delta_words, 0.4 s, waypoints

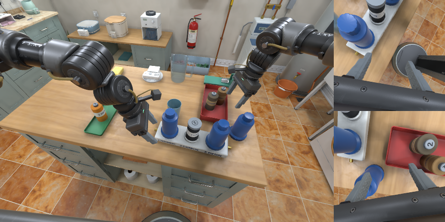R 305 460 477, -19 98 -3, -15 0 99, 80. L -47 433 286, 42 91 2, 4 0 -100, 74. Base. Head 5 49. Camera 635, 0 75 66, 100 0 0

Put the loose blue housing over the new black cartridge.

R right 30 up 10 near 41 tipaway 3 ccw 49 tipright 5 L left 1 down 1 tipaway 0 B500500500
